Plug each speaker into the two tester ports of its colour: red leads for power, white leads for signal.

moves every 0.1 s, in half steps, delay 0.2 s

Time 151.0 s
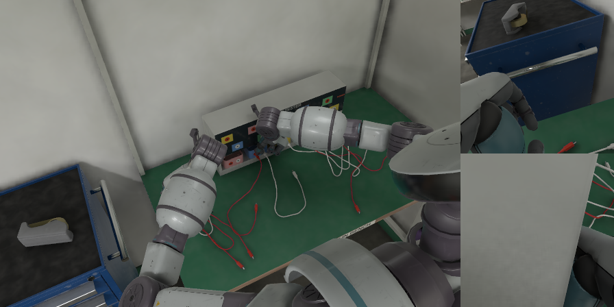C547 R508782515454589506583541538010t524537633i526579635m509556585e613712453 L435757451495595531585488551007t524461633i526422636m509446593e432719340

R531436484503494496500m500499505 L486586512502492502500e525526508
R540430485503488492500 L488586510500494502500e523524507
R555422496506482489500 L490572511e519518507
R568422504508478485500 L495560509502498502500e516516504
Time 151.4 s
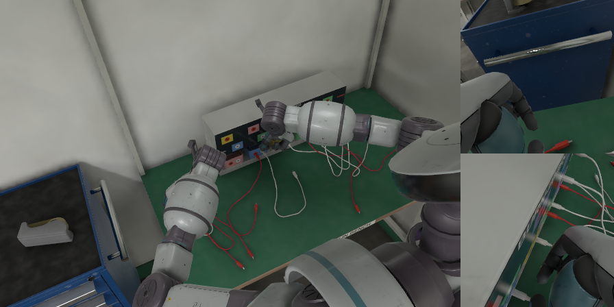C547 R514771512456589506583538541007t524539633i526578635m509555592e620709455 L431775455491595529579489560007t524461633i526422636m509446593e438725344

R583430512510472483500 L495542505502498502500
R593434515513468482500e591444511 L496526501
R602438518517466482500e602442504 L500510502
R606444519519464482500e610444493
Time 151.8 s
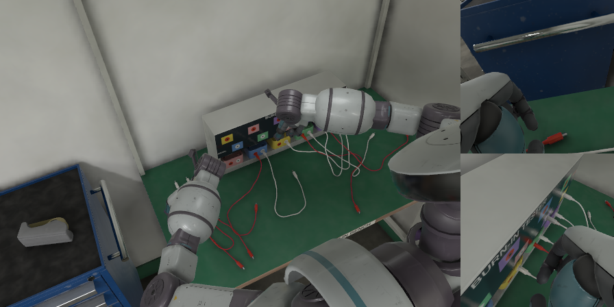C547 R529756513464593505578526557007t524539633i526578635m509555593e634700458 L429786456489595529578490561007t524461633i526422636m509446593e441728346

R611454518519464482500e615452484
R610454520520464485500e621452475
R613462518522462487500e627454461
R612464520524462489500e630452450
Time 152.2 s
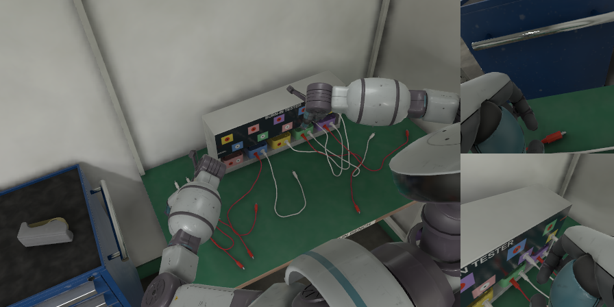C547 R552744517475596511562507578007t524539633i526578635m509555593e656689457 L430787457489595530578490561007t524461633i526422636m509446593e442728346

R614468520526462489500e630452437
R617476518527460492500e630454425
R613480518527462494500e625452419
R605484517525464497500
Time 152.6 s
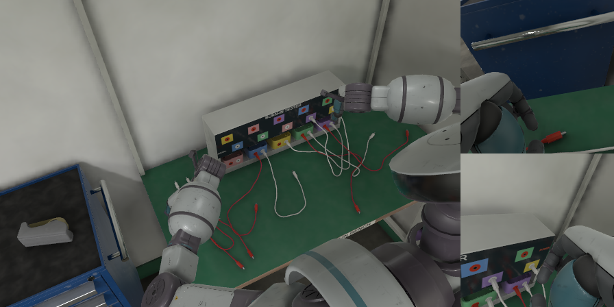C547 R576738522479595522538487592007t524539633i526578635m509555593e683679447 L430787456489595530578490561007t524461633i526422636m509446593e442728346

R587488514520468499500
R569490512518474501500
R547494509514482502500
R529498506508490501500
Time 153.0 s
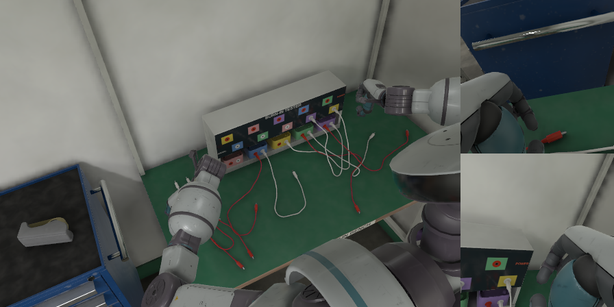C547 R597734525476592532513471595007t524539633i526578635m509555593e705670431 L430787456489595530578490561007t524461633i526422636m509446593e442729346

hold
R502502502
hold
hold
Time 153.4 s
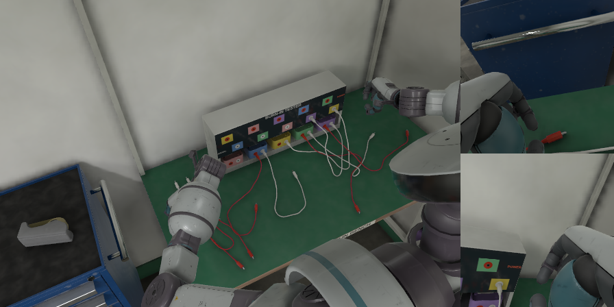C547 R602733526473590535507466594007t524539633i526578635m509555593e712666424 L430787456489595530578490561007t524461633i526422636m509446593e442729346

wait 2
L493506505
L488512510500498498500
L484520516
L483526518
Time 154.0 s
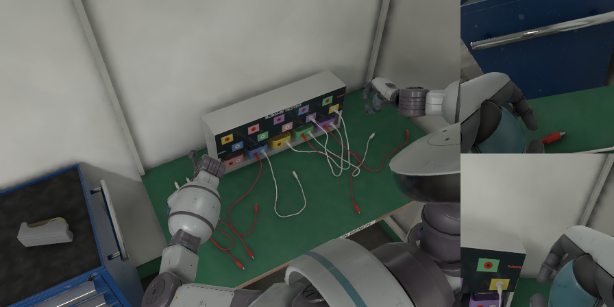C547 R602733526473590535507466594007t524539633i526578635m509555593e711667424 L429788457489595529578490561007t524461633i526422636m509446593e442728346

L488526512
L493522507500500500500
L498516502
L500510500
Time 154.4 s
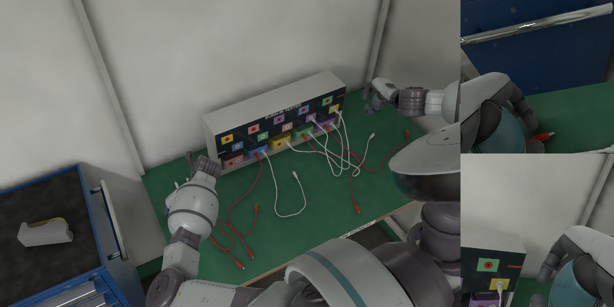C547 R602734526473590535507466594007t524539633i526578635m509555593e711667424 L426793460490595529578489562007t524461633i526422636m509446593e444729349

L500506500
L500504500
hold
R500500502
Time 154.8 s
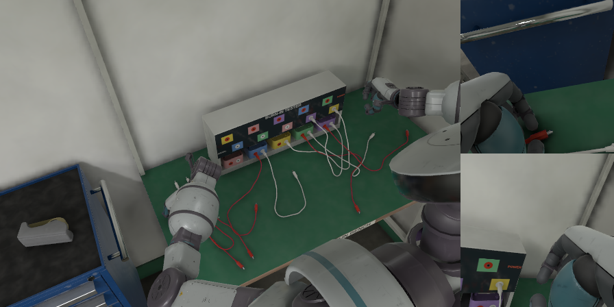C547 R602733526473590535507466594007t524539633i526578635m509555593e711667424 L426794460490595529578489562006t524461633i527422635m509446593e445729349

hold
Lt500499500i500501500
Lt500496500i500505500
hold
Lt500496501i500504501
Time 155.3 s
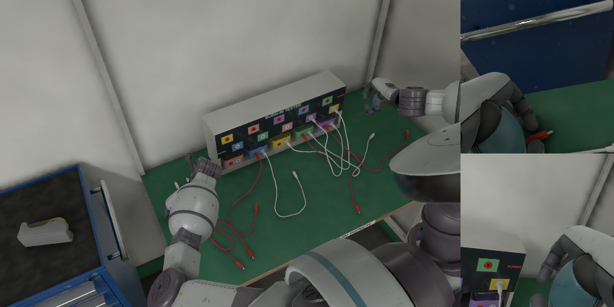C547 R602734526473590535507466594007t524539633i526578635m509555593e711667424 L426794460490595529578489562006t524460633i527423635m509446593e445730349

Li500504501
Lt500497500i500504500
Lt500502500i501505500
Lt500498499i500502499
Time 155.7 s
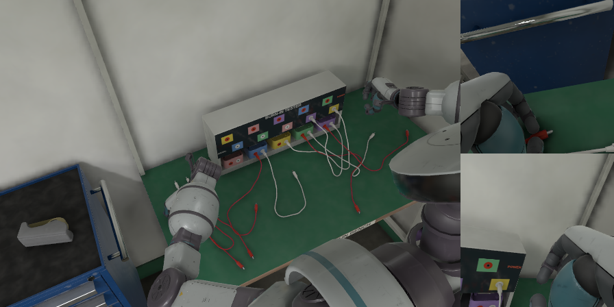C547 R602733526473590535507466594007t524539633i526578635m509555593e711667424 L426794460490595529578489562000t524456634i527428635m509446593e445730349

Lt501497498i501502498m500500498
R500500500 L500500500t500495498i500502499m500500497
Lm500500497
Lt500495498i500503499m500500497
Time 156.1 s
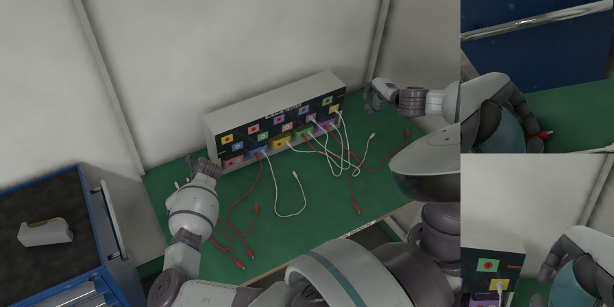C547 R602734526473590535507466594007t524539633i526578635m509555593e711667424 L426795460490595529578489562000t524456633i528431635m509446591e445730349

Lt501495498i501504498m500500497
Lm500500497
Lt501495498i501505498m500500497
Lt501494498m500500497
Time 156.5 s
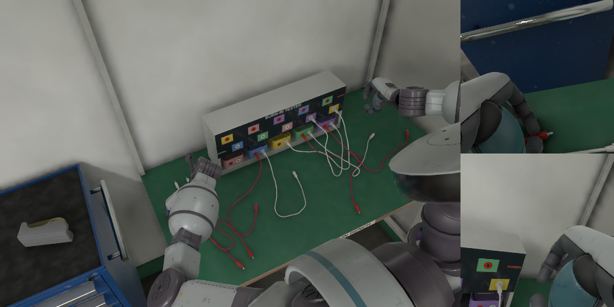C547 R602733526473590535507466594007t524539633i526578635m509555593e712667424 L426795460490595529578489562000t524455633i527431635m509446587e445730349

L500498500i501506497m500500496
L500494500t501493497i501507496
L502488498t501492497i501508496m500500497
L503482494m500499497
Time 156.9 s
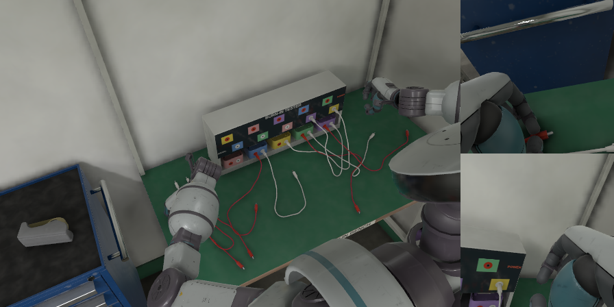C547 R602733526473590535507466594007t524539633i526578635m509555593e712667424 L426794460490595529578489562000t524455633i527431636m509445583e445730349

L510472487
L516464484500502498500e482492483
L532460488503504496500e484492486
L545458496503504494500t502491496i502510495m500500499
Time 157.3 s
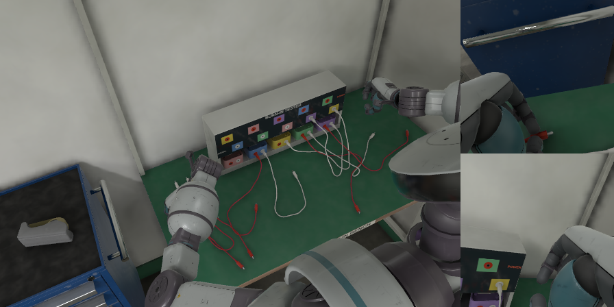C547 R602734526473590535507466594007t524539633i526578635m509555593e712667424 L427790459490595530578489562000t524455633i527431636m509444580e444729348

L565460511503506492500t502489495i502511494
L577460527505506493500t502489494
L589464543505506493500i502512493e527504540
L594464552505506493500t502492496i502509495e533500553
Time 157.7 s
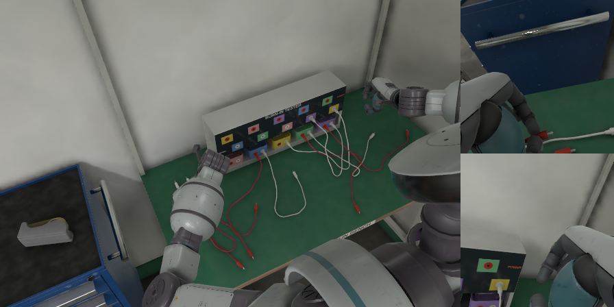C547 R602733526473590535507466594007t524539633i526578635m509555593e712667424 L438781459495594533579484559000t524455633i527431636m509444579e442729346

L597464556503506492500e540500560
L597466556503506494500e546500561
L597464558503506494500e548498563
L599464558505508493500e550496562
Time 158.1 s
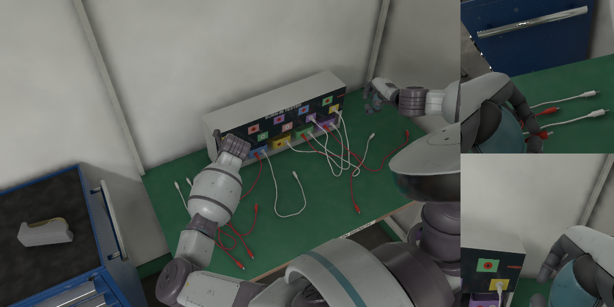C547 R602734526473590535507466594007t524539633i526578635m509555593e712667424 L458773470501593536581478555000t524455633i528431636m509444579e449729356

L599468556505506493500e552496560
L597470556505506493500e554494560
L599476556503506492500e558492559
L599478558505506493500e562490559
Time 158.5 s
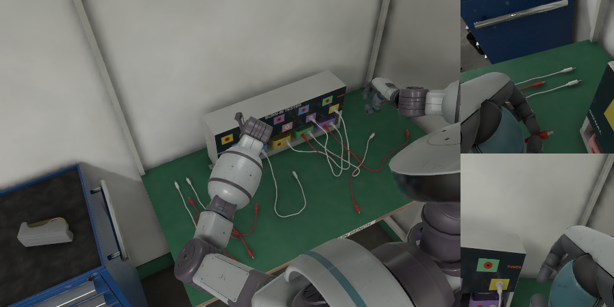C547 R602733526473590535507466594007t524539633i526578635m509555593e711667424 L479766482507592539582473550000t524455633i528431636m509444579e460729369

L601480559505506493500e565488558
L601484557505506493500t502491496e567488556
L599486556505506495500t502489495i502511494e567486554
L595488556505506495500t502491496i502509495e568482550
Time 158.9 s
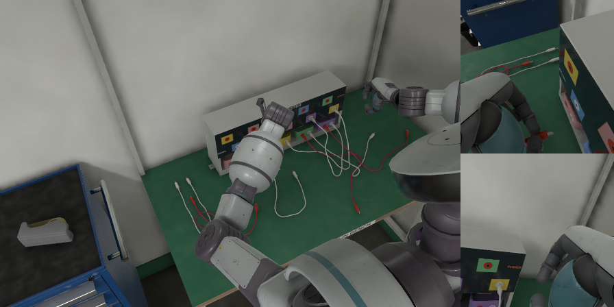C547 R602734526473590535507466594007t524539633i526578635m509555593e711667424 L500762494514590540583467546000t524455633i528431636m509444579e473726382

L586500550503506492500e563486541
L575514543503506494500t502489495i501511493e554488532
R500502500500498500500 L558538532503504494500t502488494i501513492e531486523
L545550526505504497500t502486493i502514491e509478519
